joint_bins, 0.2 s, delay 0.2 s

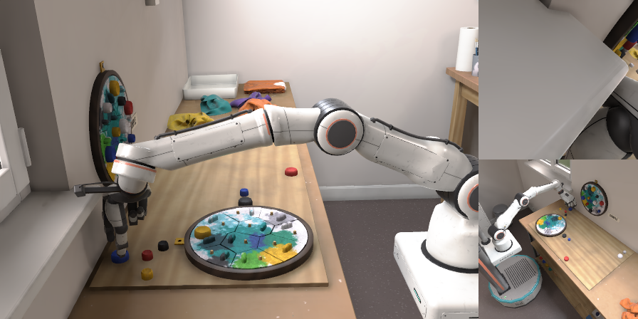R joints -8 56 46 -62 79 66, 879 -5 62, 10 1 -99, 41 -91 4, 51, tips 21 30 176, 34 103 178, 9 103 178, -14 57 94, -30 55 85. Torso joints 406. Base. Camera 529 1019 679, 4 -93 -37, -100 -3 -4

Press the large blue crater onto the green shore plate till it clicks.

129 123 138 132 115 128 96 128 128 128 128 128 128 128 128 128 128 128 128 128 128 128 128 128 128 128
